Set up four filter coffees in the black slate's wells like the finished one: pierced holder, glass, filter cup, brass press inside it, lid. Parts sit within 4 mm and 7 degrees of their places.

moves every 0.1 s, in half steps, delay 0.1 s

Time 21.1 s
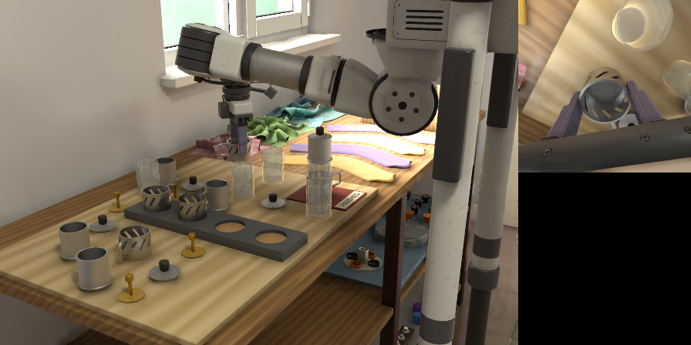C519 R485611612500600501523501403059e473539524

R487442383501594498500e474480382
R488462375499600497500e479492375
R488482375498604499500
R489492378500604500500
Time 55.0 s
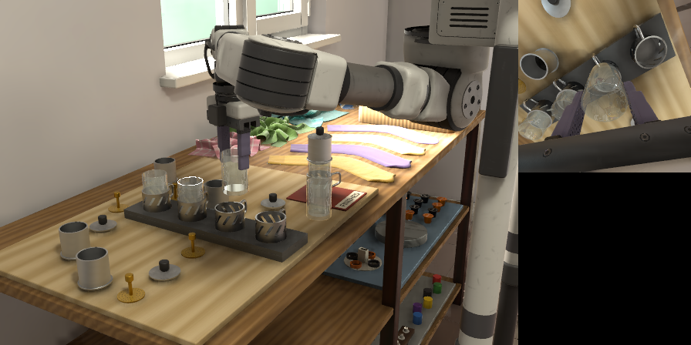C519 R483596530499600500559500419052e502535441

R488534492
R496530498502500501500
R500538500
R500548500
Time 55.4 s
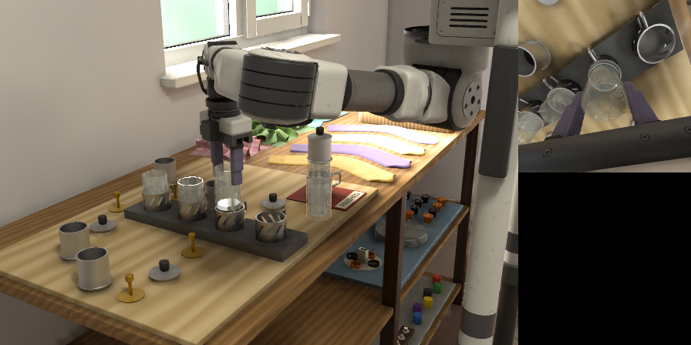C519 R481603528499600500559500419052e502539440

R500548500
R500540500500500500512
R502524501
R502510501
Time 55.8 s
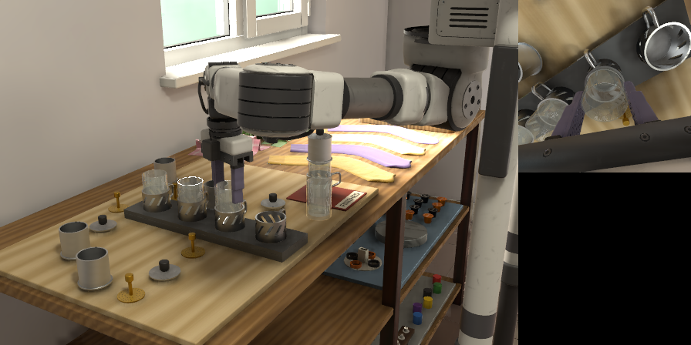C519 R481612528499600500559501419052e501543440

R500502500
hold
hold
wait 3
R500486500
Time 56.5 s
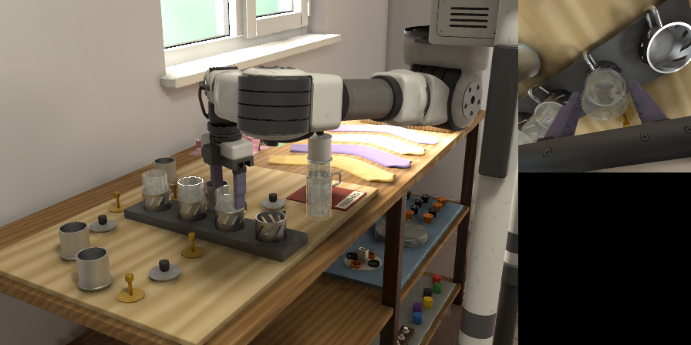C519 R481613528499600500559501419064e501544440

R502468501500500500507
R504450502
R513442506
R538448518
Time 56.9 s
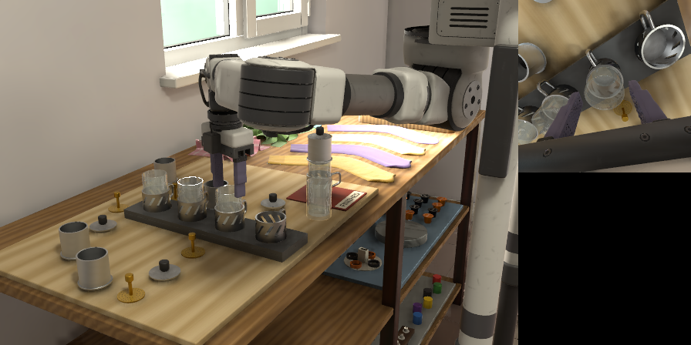C519 R481606528499600500559501419064e502541440

R568464530498502499500e490482517
R595484543498504499500
R608498551500506500500
R614506554500506500500
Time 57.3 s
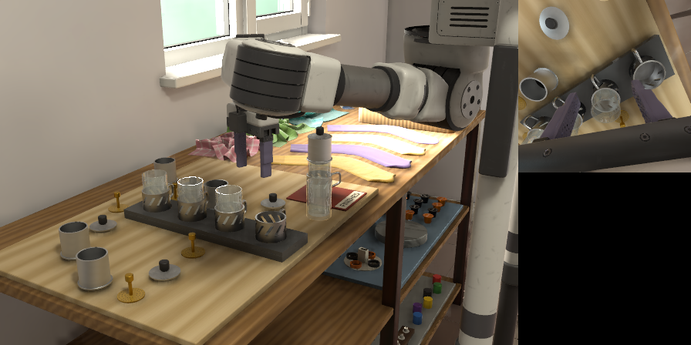C519 R496600536499600500558501418071e500536444

R613510551501506498500
R604512547499506497500
R591510541
R567506532500502500500e474500563
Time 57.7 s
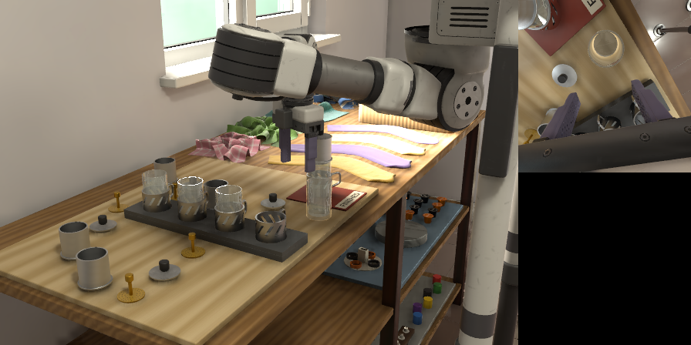C519 R518602546499600500554500416071e493533458

R543504521e485500541
R520502509e494500522
hold
hold
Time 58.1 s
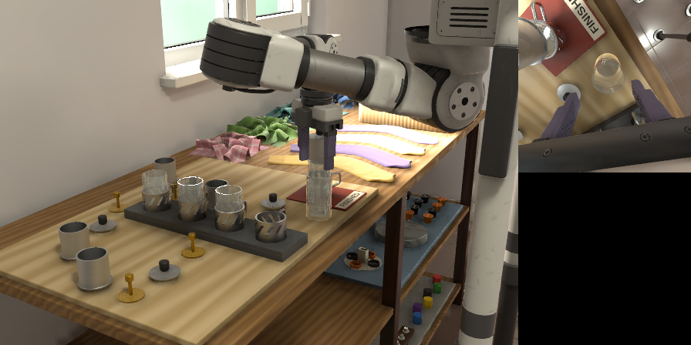C519 R526602550499600500554501416071e489532469

R500500500
R500502500
R504514497
R508528493
R508548493
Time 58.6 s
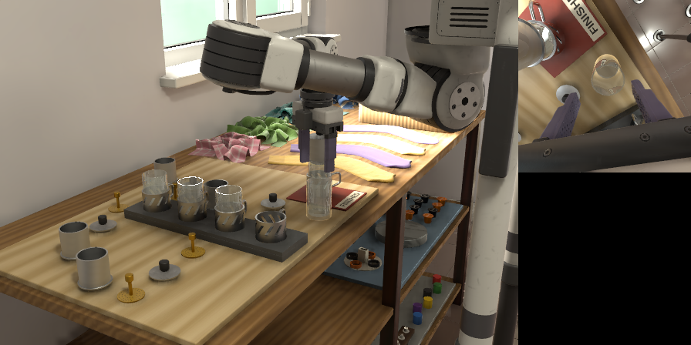C519 R527604550499600500554501416071e489532469

R504562495501500498500
R503558499
R500542500500500500477
R500522500
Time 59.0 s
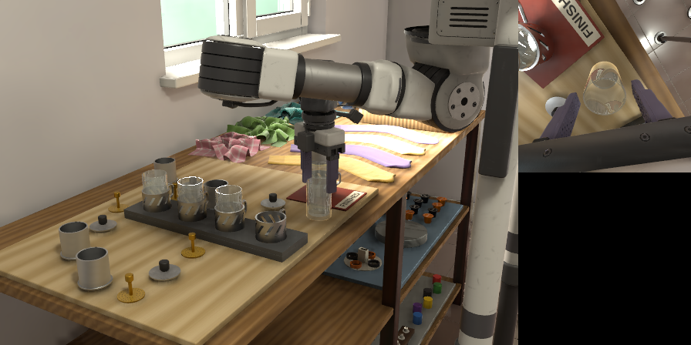C519 R528616549500600500553500415071e487538470

R500508500
R500502500
hold
hold
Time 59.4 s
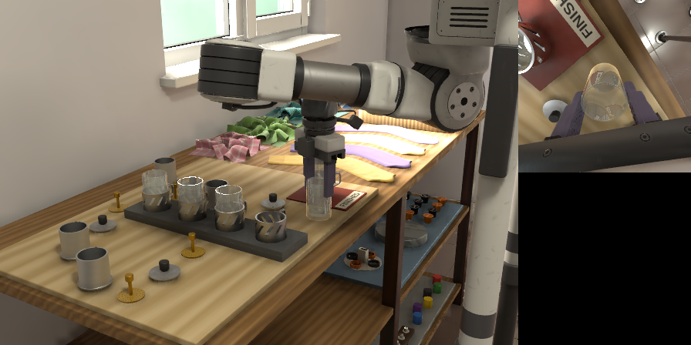C519 R528617549500600500553501415053e487539471

hold
R500500500500500500493
hold
R500500500500500500504
hold
R500498500
R498482499
R495458496
R483430485e518474458
R466412469
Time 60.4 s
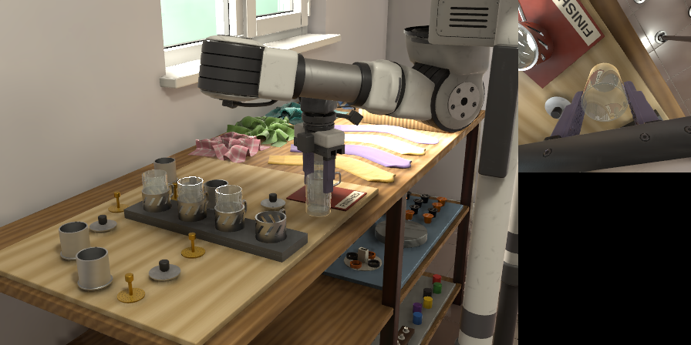C519 R527614549500600500554501416053e488537469

R443420438
R425440411
R423462397
R433476398500500500500
